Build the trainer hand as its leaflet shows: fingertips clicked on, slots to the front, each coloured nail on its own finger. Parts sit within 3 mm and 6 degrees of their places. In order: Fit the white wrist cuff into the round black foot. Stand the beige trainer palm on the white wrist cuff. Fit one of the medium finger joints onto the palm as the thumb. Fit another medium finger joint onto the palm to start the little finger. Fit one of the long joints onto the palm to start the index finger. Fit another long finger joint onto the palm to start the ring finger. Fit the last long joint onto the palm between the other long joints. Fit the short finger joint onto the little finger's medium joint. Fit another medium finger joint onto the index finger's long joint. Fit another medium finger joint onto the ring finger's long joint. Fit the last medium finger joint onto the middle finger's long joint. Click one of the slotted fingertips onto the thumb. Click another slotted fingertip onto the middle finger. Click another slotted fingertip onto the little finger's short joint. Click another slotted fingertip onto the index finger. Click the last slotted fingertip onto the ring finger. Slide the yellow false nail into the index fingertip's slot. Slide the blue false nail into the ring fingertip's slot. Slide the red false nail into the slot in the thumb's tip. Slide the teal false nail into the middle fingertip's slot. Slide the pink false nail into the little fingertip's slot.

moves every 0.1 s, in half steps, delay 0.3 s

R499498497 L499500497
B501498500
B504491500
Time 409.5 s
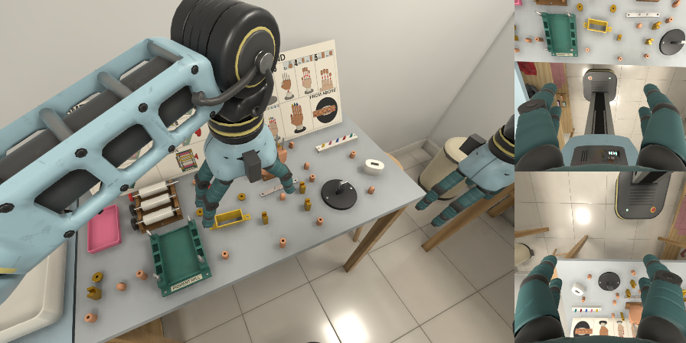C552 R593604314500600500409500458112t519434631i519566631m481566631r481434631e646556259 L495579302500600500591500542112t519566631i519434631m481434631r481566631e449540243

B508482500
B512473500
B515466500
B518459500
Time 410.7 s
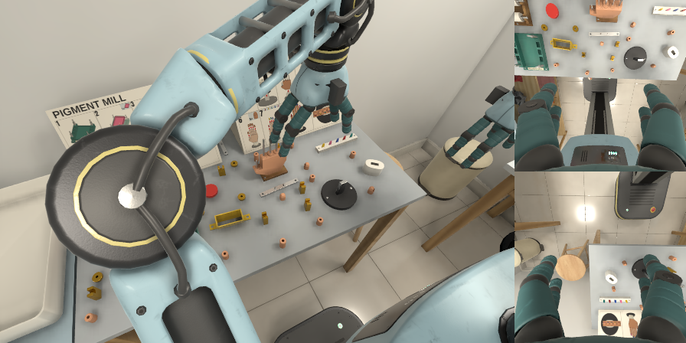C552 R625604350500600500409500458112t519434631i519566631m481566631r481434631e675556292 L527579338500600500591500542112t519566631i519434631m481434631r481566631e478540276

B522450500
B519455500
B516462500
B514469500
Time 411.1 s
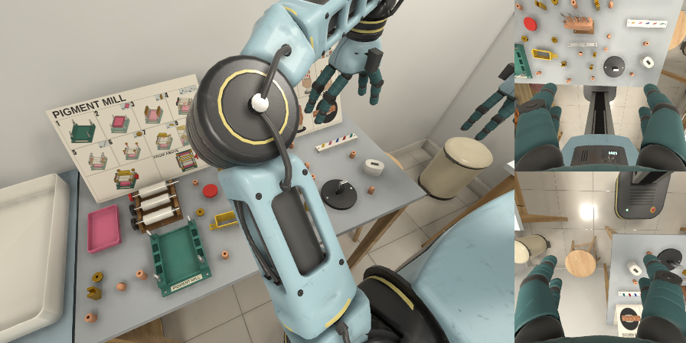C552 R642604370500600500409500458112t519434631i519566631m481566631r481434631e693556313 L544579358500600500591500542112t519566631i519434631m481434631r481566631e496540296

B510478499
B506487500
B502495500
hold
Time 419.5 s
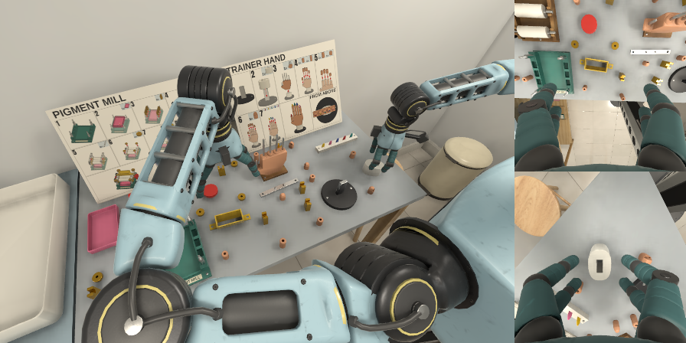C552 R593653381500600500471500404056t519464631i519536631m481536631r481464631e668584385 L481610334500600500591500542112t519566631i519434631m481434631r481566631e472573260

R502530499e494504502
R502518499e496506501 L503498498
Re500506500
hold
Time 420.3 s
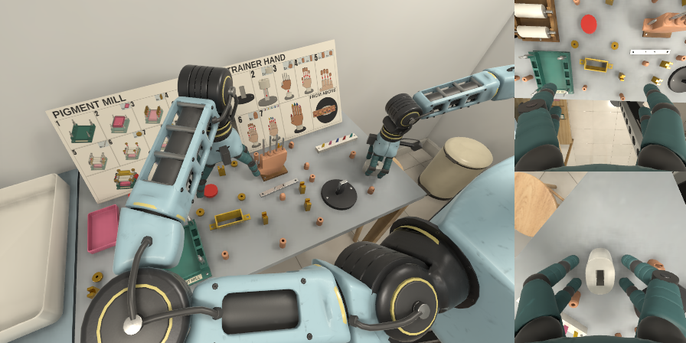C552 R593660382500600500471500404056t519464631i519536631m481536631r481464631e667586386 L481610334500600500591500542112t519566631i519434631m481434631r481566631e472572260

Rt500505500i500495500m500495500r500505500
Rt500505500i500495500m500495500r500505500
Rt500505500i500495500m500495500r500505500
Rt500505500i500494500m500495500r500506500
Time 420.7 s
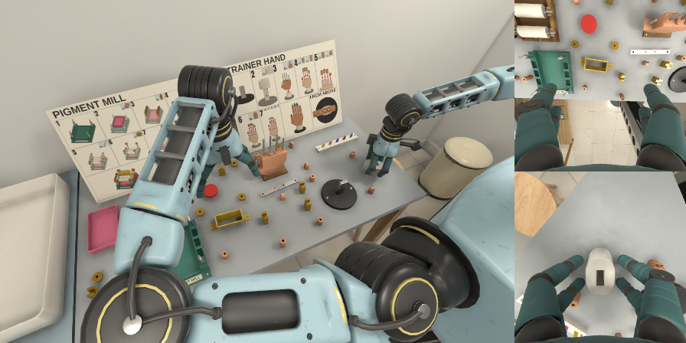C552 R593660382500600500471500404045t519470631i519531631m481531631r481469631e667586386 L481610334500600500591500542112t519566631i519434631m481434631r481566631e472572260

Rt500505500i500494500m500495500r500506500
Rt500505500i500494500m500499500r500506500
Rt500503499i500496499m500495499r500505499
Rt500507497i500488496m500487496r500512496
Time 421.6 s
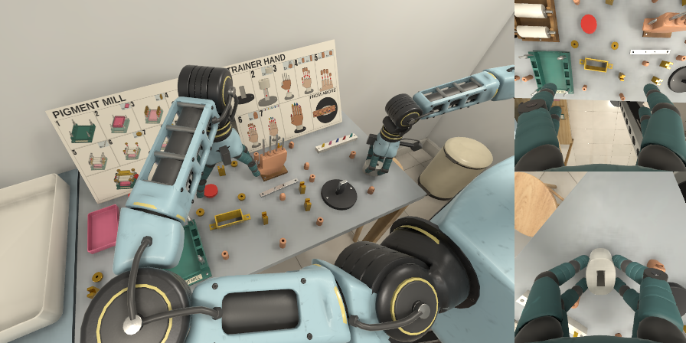C552 R593660382500600500471500404027t519479631i519522631m481523631r481478631e667587386 L481610334500600500591500542112t519566631i519434631m481434631r481566631e472572260

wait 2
R502482499
R502466499
R502456499
R502458499
R502470499
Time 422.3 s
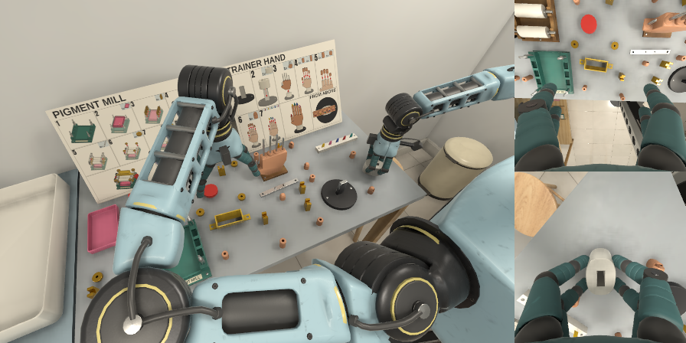C552 R593660382500600500471500404027t519479630i519522631m481523631r481478631e667586386 L481610334500600500591500542112t519566631i519434631m481434631r481566631e472572260

hold
hold
hold
hold
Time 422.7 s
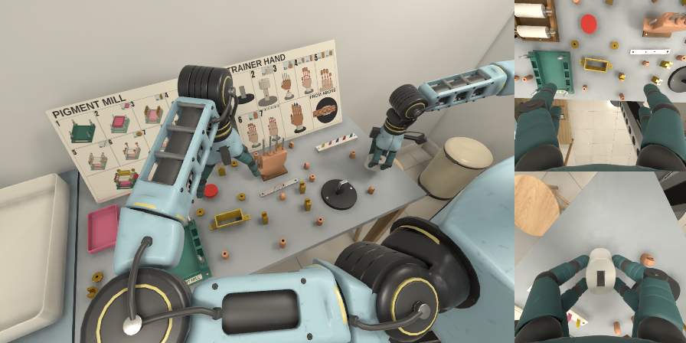C552 R593653382500600500471500404027t519479630i519522631m481523631r481478631e668584385 L481610334500600500591500542112t519566631i519434631m481434631r481566631e472572260

R492492493500494500500
R480484485500486500500
R462474471498474501500
R448464460498464501500e441480513
R436456451498458501500
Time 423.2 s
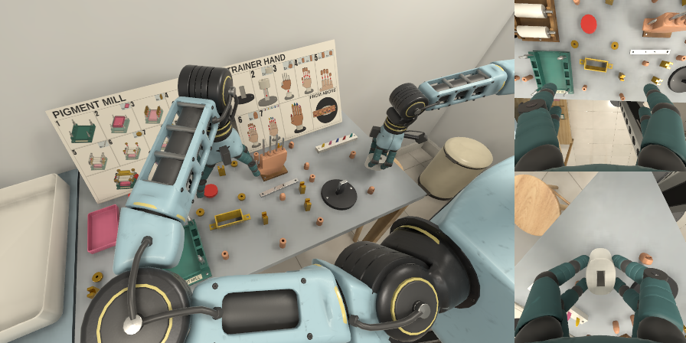C552 R592652381500600500472500404027t519479630i519522631m481523631r481478631e668584385 L481610334500600500591500542112t519566631i519434631m481434631r481566631e472572260

R431452447498454501500
R430450446498452501500
R428452444498452501500
R430458443498452501500
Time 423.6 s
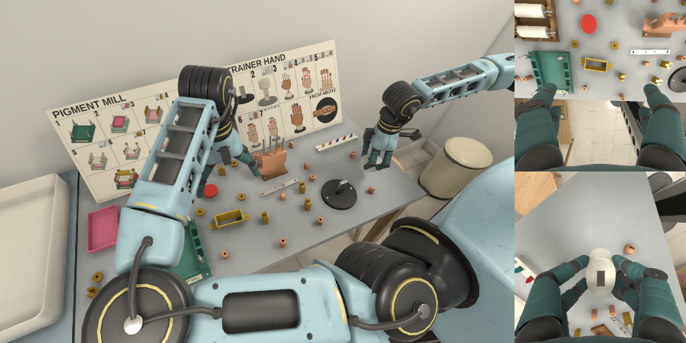C552 R585648376500600500488500401027t519479630i519522631m481523631r481478631e660581387 L481610334500600500591500542112t519566631i519434631m481434631r481566631e472572260

R431468445500452503500
R438480450500456503500
R445492456498462501500
R460504468498472501500
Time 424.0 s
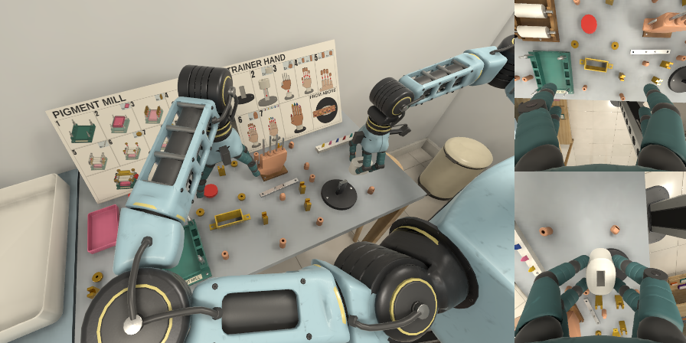C552 R571640366500600499518499402027t519479630i519522631m481523631r481478631e646578388 L481610334500600500591500542112t519566631i519434631m481434631r481566631e472572260

R474512477498482501500
R487512487
R497506492500496503500
R500502497
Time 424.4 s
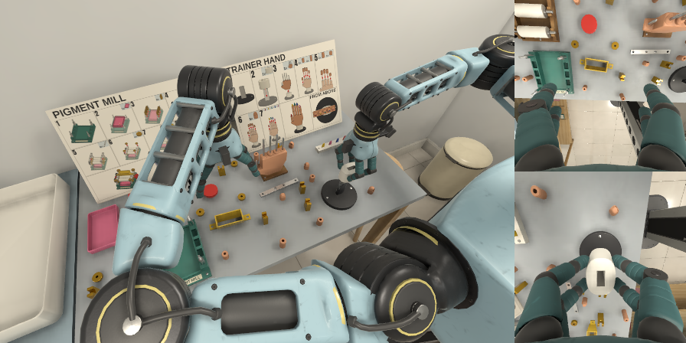C552 R563639360500600498538498408027t519479630i519522631m481523631r481478631e635577387 L481610334500600500591500542112t519566631i519434631m481434631r481566631e472572260

hold
hold
R502506499
R500512500
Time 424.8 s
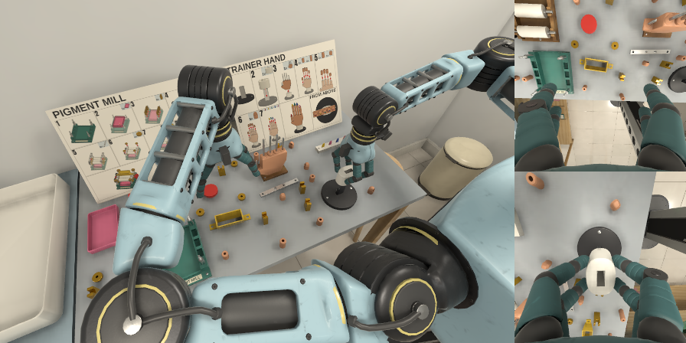C552 R561640359500600498541498409027t519479630i519522631m481523631r481478631e633578387 L481610334500600500591500542112t519566631i519434631m481434631r481566631e472572260

R500514500
R501514502
R503514500t500511497
R502512499
R502508499
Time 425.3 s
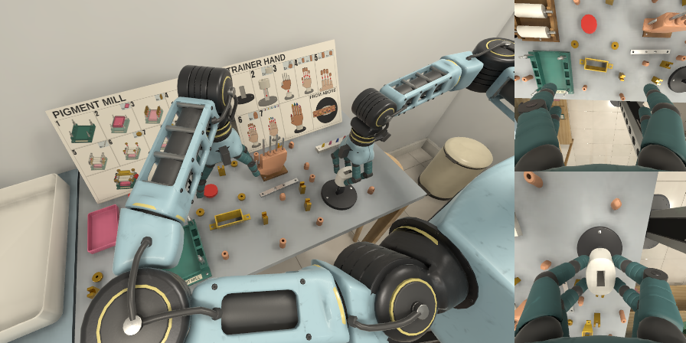C552 R561641359499600498541498409027t519479630i519522631m481523631r481478631e633579387 L481610334500600500591500542112t519566631i519434631m481434631r481566631e472572260

hold
hold
hold
R503512500
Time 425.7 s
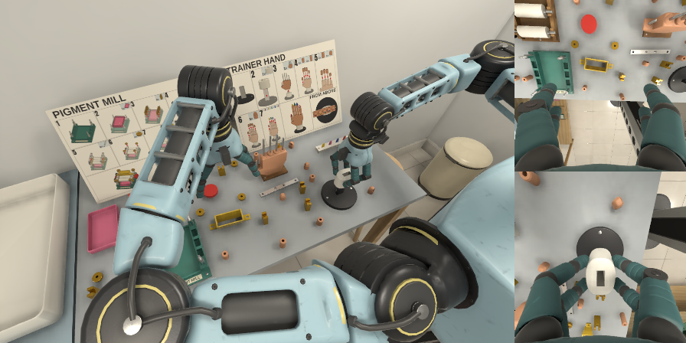C552 R561644359499600498541498409027t519479630i519522631m481523631r481478631e632580387 L481610334500600500591500542112t519566631i519434631m481434631r481566631e472572260

R503526500
R503542500
R502552499
R502554499
R503550500
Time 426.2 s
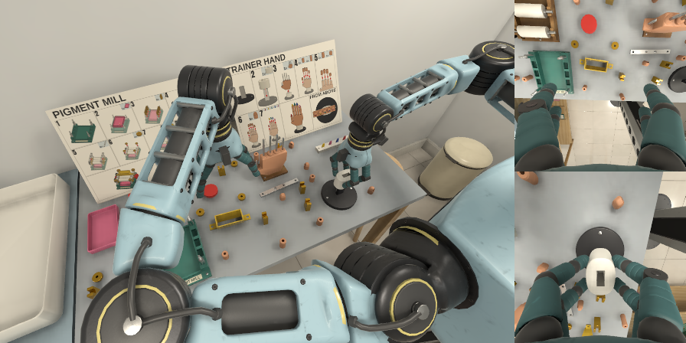C552 R561645359499600498541498409027t519479630i519522631m481523631r481478631e632581387 L481610334500600500591500542112t519566631i519434631m481434631r481566631e472572260

R503540500
R503528500t499508498i501485495m501484495r501515495
R503518500t500503500i500495499m500495499r500505499
Rt500499500i500501500m500501500r500499500
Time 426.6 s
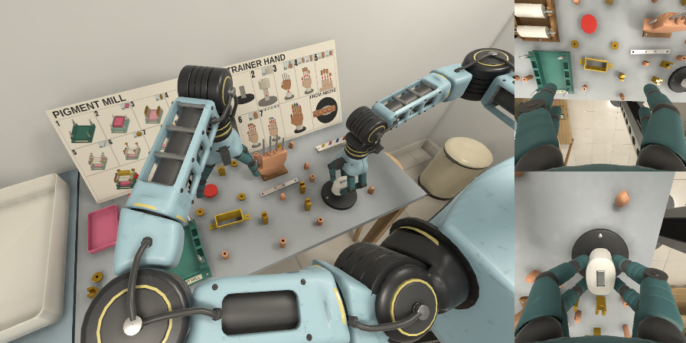C552 R561654359499600498541498409027t519479630i519522631m481523631r481478631e632585387 L481610334500600500591500542112t519566631i519434631m481434631r481566631e472572260

R502502499t500497500i500503500m500503500r500497500
Rt500495500i500504500m500504500r500495500
Rt500488500i500511500m500511500r500488500
Rt500490500i500509500m500509500r500491500
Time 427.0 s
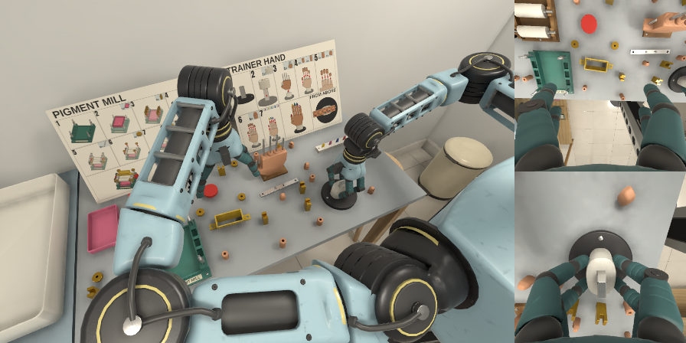C552 R561658359499600498541498409029t519478631i519524631m481525631r481477631e631587387 L481610334500600500591500542112t519566631i519434631m481434631r481566631e472572260

Rm500505500
Ri500502500
hold
R503496500
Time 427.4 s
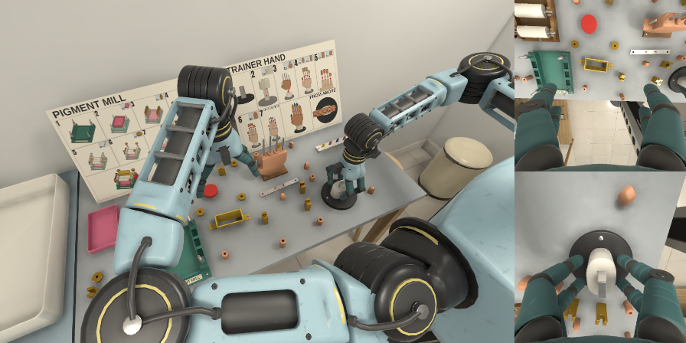C552 R561658359499600498541498409048t519468631i519532631m481533631r481468631e631587387 L481610334500600500591500542112t519566631i519434631m481434631r481566631e472572260

R503480500
R500460500
R492430503500500503500
R479406512498500507500e502456499
R454400526494500515500
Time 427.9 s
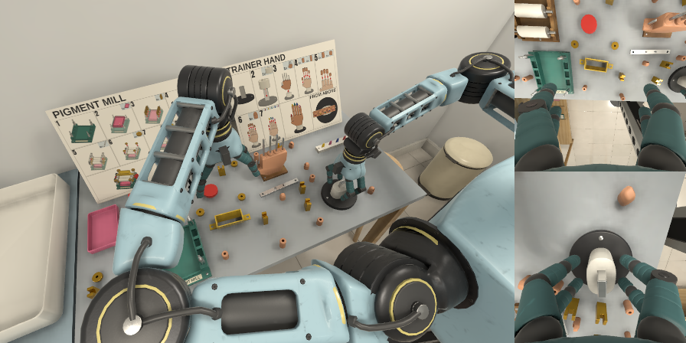C552 R561657359499600498541498409052t519466631i519534631m481534631r481466631e631587387 L481610334500600500591500542112t519566631i519434631m481434631r481566631e472572260

R428408538492500522500i500499500r500501500
R409418549488500527500t500504500i500493499m500493499r500507499
R400424553488500530500t500503500i500497500m500497500r500503500
R398428555487500533500t500505500i500492499m500492499r500507499
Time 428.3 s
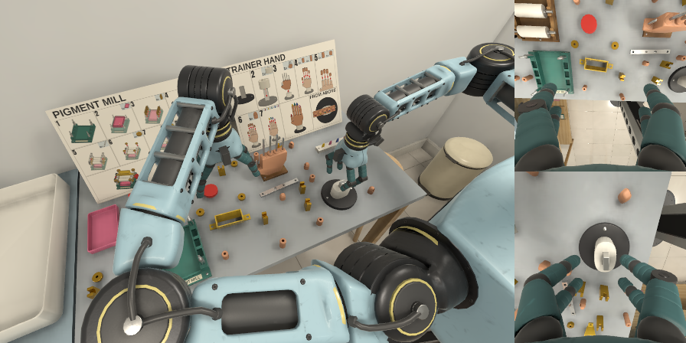C552 R557644361496600497541499409052t519466631i519534631m481534631r481466631e632581387 L481610334500600500591500542112t519566631i519434631m481434631r481566631e472573260

R396428556487502533500t500501500i500501500m500501500r500499500
R396430556489502534500m500501500
R395434557489502534500t500499500
R392446557489502534500
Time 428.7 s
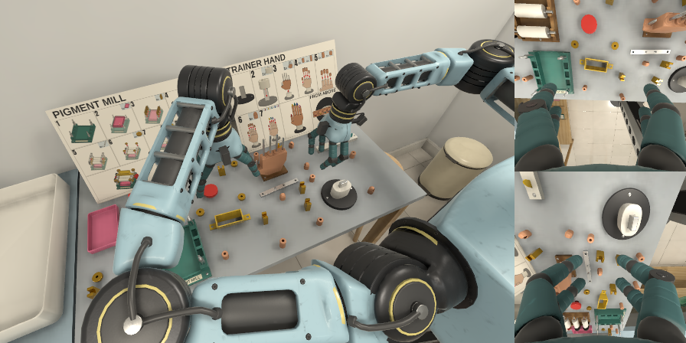C552 R541631369481598490541498409044t519469631i519529631m481530631r481470631e628579386 L481610334500600500591500542112t519566631i519434631m481434631r481566631e472573260

R398468555489502534500
R425514541493502526500
R459558525
R483586511
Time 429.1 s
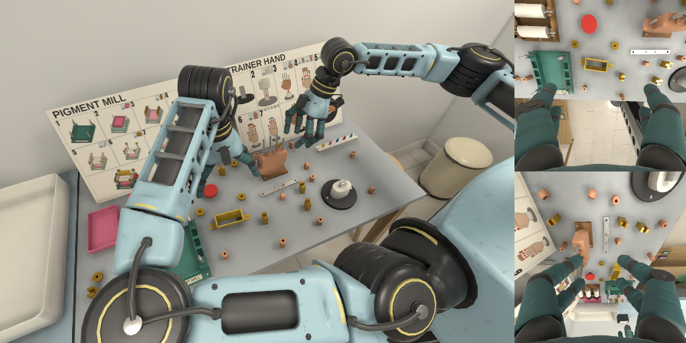C552 R524620378465592483541499409045t519470631i519531631m481530631r481469631e619580383 L481610334500600500591500542112t519566631i519434631m481434631r481566631e472573260

R497592502
R502580499
R503560498
R503534498
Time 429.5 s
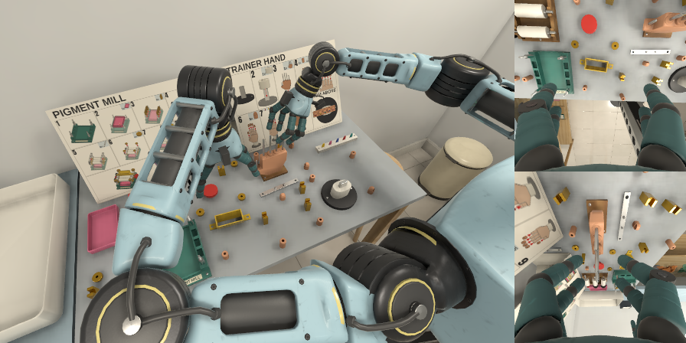C552 R514624383456587480540499409045t519469631i519531631m481531631r481469631e614585380 L481610334500600500591500542112t519566631i519434631m481434631r481566631e472573260

R504516499
hold
hold
hold
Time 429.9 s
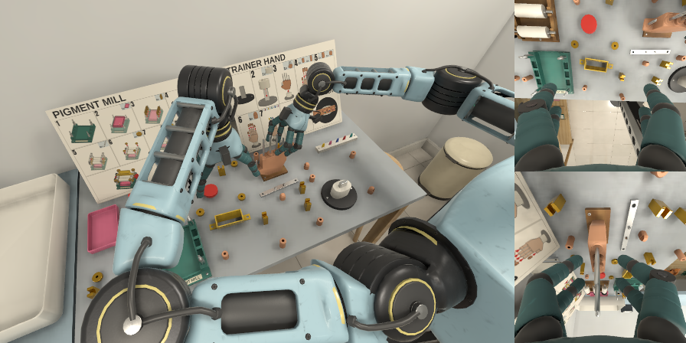C552 R513637383454587480540500408045t519469631i519531631m481531631r481469631e614590380 L481610334500600500591500542112t519566631i519434631m481434631r481566631e472573260

R502480499
R502458499
R502432499
R503416498
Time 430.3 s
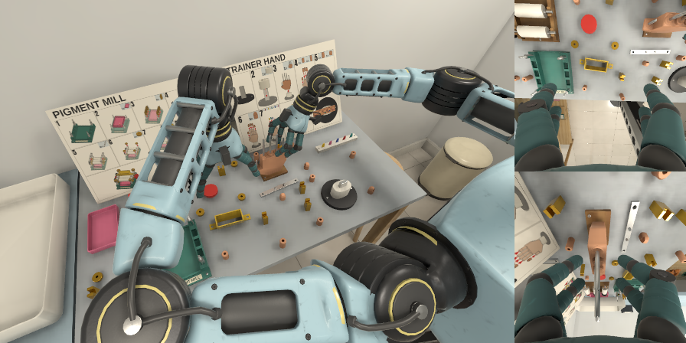C552 R513637383454587480540500408045t519469631i519531631m481531631r481469631e614591381 L481610334500600500591500542112t519566631i519434631m481434631r481566631e472573260

R503422498
R504438499
R504464499
R504482499498500501500
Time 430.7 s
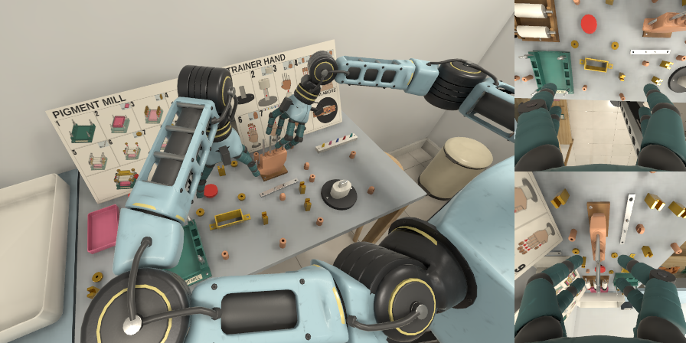C552 R513627383454587481540500408045t519469631i519531631m481531631r481469631e614587381 L481610334500600500591500542112t519566631i519434631m481434631r481566631e472573260

hold
hold
hold
R503498498
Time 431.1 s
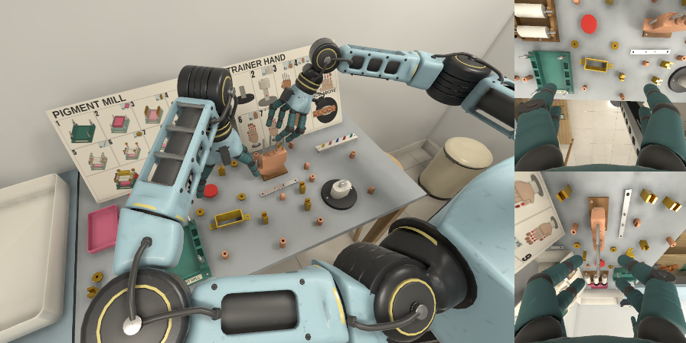C552 R513621383454587480540500408045t519469631i519531631m481531631r481469631e614583380 L481610334500600500591500542112t519566631i519434631m481434631r481566631e472573260

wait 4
R504488502
R502484506
R501512504
R502552503
R503582500
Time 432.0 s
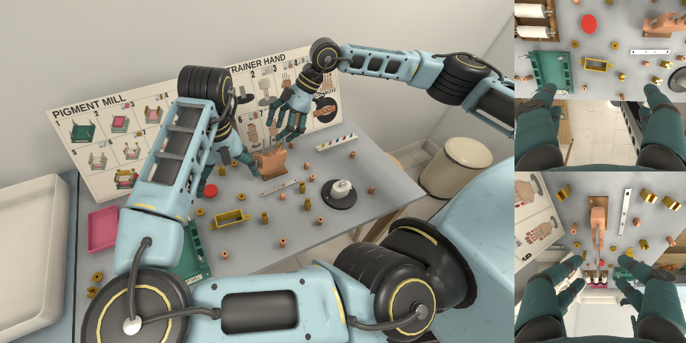C552 R513621383454587480540500408045t519469631i519531631m481531631r481469631e614583381 L481610334500600500591500542112t519566631i519434631m481434631r481566631e472573260

R503588500
R504574499
R503556498
R503532498
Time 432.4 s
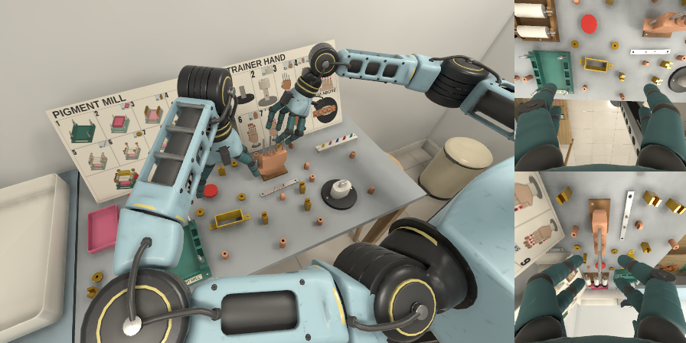C552 R513624384454587480540500408045t519469631i519531631m481531631r481469631e614586380 L481610334500600500591500542112t519566631i519434631m481434631r481566631e472573260

hold
hold
hold
hold
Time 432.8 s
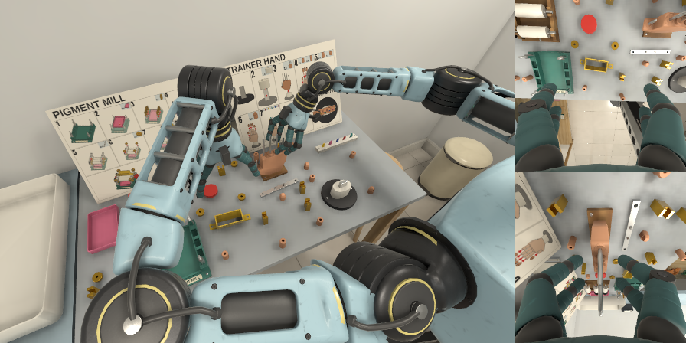C552 R513637384454586480540500408045t519469631i519531631m481531631r481469631e614590380 L481610334500600500591500542112t519566631i519434631m481434631r481566631e472573260

R503512498500498500500
R500526497
R500540497
R502542499
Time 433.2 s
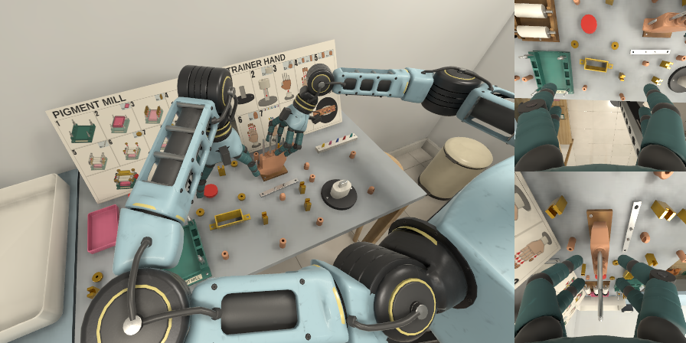C552 R513637384454587480540500408045t519469631i519531631m481531631r481469631e614591380 L481610334500600500591500542112t519566631i519434631m481434631r481566631e472573260

R503540498
R503536498
hold
R503512498
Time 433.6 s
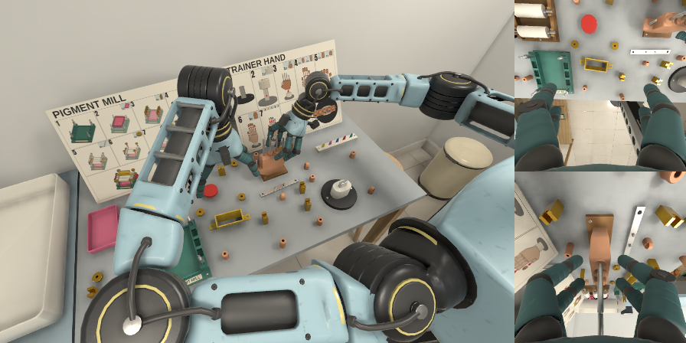C552 R513644384454587479541500409045t519469631i519531631m481531631r481469631e613593380 L481610334500600500591500542112t519566631i519434631m481434631r481566631e472573260

hold
Rt500505500i500495500m500495500r500504500
hold
Ri500495500m500495500r500504500
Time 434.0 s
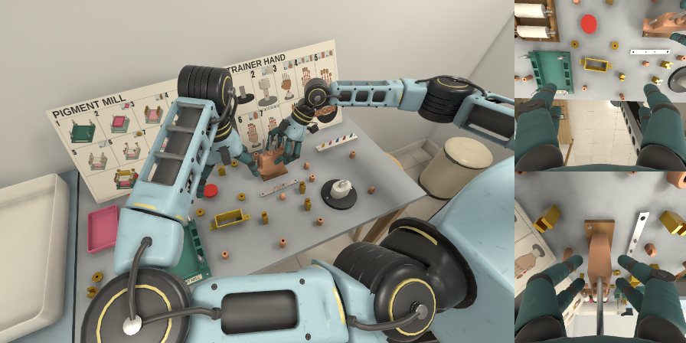C552 R513647384454587479541500409045t519469631i519531631m481531631r481469631e613596379 L481610334500600500591500542112t519566631i519434631m481434631r481566631e472573260

Rt500504500i500495500m500495500r500504500
Rt500504500i500495500m500495500r500504500
Rt500504500i500495500m500495500r500504500
Rt500504500i500495500m500495500r500504500
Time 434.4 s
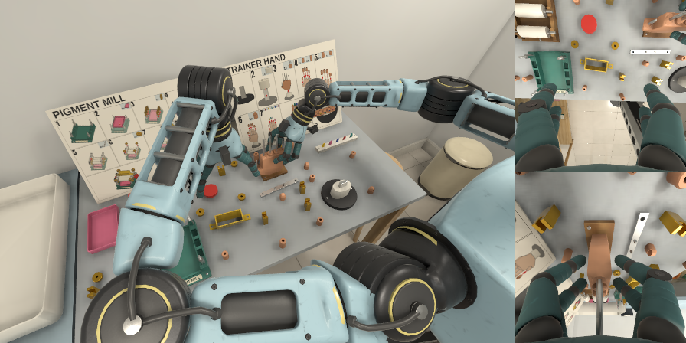C552 R513648384454587480541500409036t519474631i519526631m481526631r481473631e613596379 L481610334500600500591500542112t519566631i519434631m481434631r481566631e472573260

Rt500504500i500495500m500495500r500504500
Rt500504500i500495500m500495500r500504500
Rt500499500i500498500m500498500r500504500
Rt500501500i500499500m500499500r500499500
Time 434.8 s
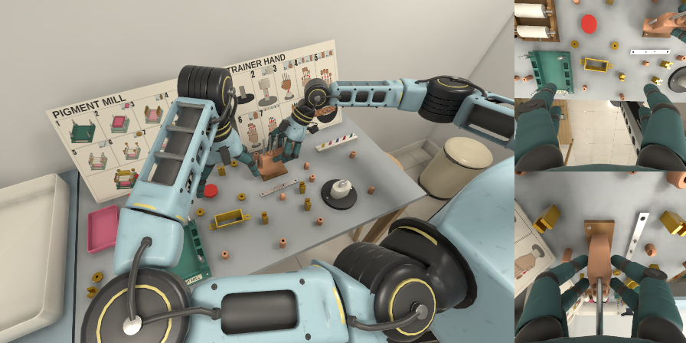C552 R513648384454587480541500409025t519479631i519521631m481520631r481477631e613596379 L481610334500600500591500542112t519566631i519434631m481434631r481566631e472573260

Rt500508497i500487495m500488495r500511496
Rt500517494i500476490m500476490r500523491
Rt500522491i500469484m500469484r500531485
hold
Rt500520491
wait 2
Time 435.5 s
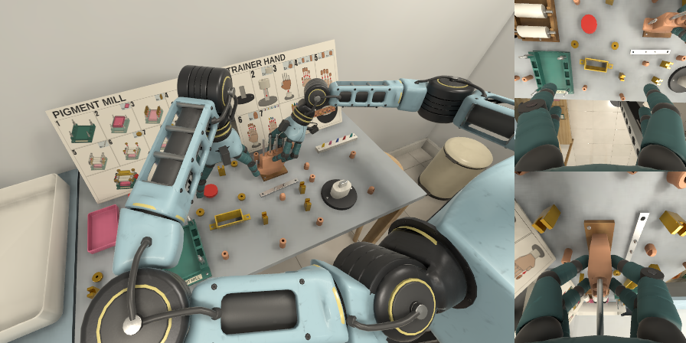C552 R513648384454587480541500409020t519482630i519518631m481517631r481481630e613596379 L481610334500600500591500542112t519566631i519434631m481434631r481566631e472573260

R503486500
R503476500
R503464500
R504460499
R504456499
R504456499
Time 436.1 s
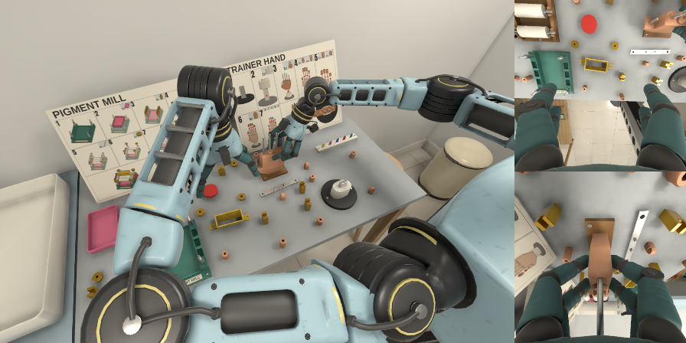C552 R513646384454587479541500409020t519482630i519518631m481517631r481481630e613595379 L481610334500600500591500542112t519566631i519434631m481434631r481566631e472573260

R503460498
R503464498
R503474498
hold
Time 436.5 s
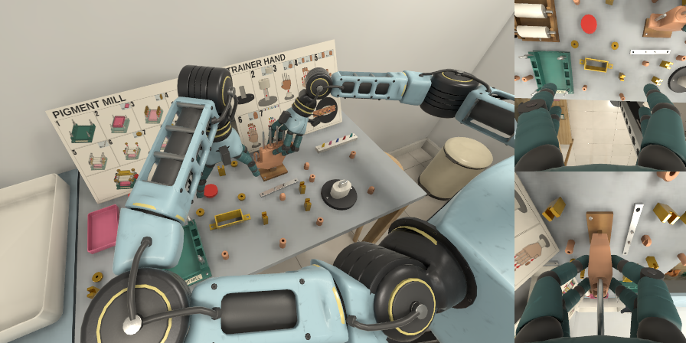C552 R513639384454587480541500409020t519482630i519518631m481517631r481481630e614592380 L481610334500600500591500542112t519566631i519434631m481434631r481566631e472573260

hold
hold
hold
R519494492
